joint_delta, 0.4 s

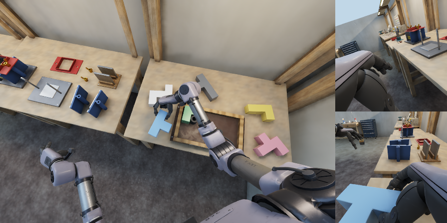R joints 13 3 89 54 -89 -20, 465 -115 133, -39 49 -78, 78 63 0, 43, tips 15 15 124, 23 73 125, 5 74 125, -11 40 59, -27 38 54. L joints -1 13 84 -31 -38 76, 536 424 121, 45 1 -89, -61 -72 -32, 96, tips 15 12 123, 26 -105 124, 5 -106 125, -16 -106 122, -40 -102 103. Torso joints 640. Base. Camera 210 -25 877, 32 -16 -93, -45 -89 0

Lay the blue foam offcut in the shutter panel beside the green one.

R501501503503496504485t502512499i499493499m500495499r500501498l500502497 B500500500
